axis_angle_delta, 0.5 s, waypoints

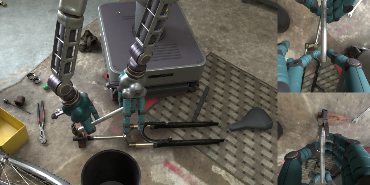R 516 -399 157, -6 31 -95, -98 -18 1, 14, tips 0 -28 231, 37 16 234, 0 15 235, -37 15 234. L 493 -231 220, 3 -18 -98, -99 -16 0, 15, tips 0 23 231, 37 -133 228, 0 -20 233, -37 -134 228. Camera 1372 -421 1402, -62 18 -76, 20 98 7

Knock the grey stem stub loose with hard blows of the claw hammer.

right position: 0.1 -0.7 5.9; rotation: -0.99 -0.17 0.00 17.4; gripper: 0.0; thumb: 0.0 1.8 -0.7; index: 0.0 -0.9 -0.4; middle: 0.0 -1.2 -0.5; ring: 0.0 -0.8 -0.3
left position: -0.3 0.4 -0.1; rotation: -0.99 -0.15 0.00 17.0; gripper: 0.1; thumb: 0.0 -1.6 -0.6; index: 0.0 0.9 0.4; middle: 0.0 2.6 -1.1; ring: 0.0 0.9 0.4
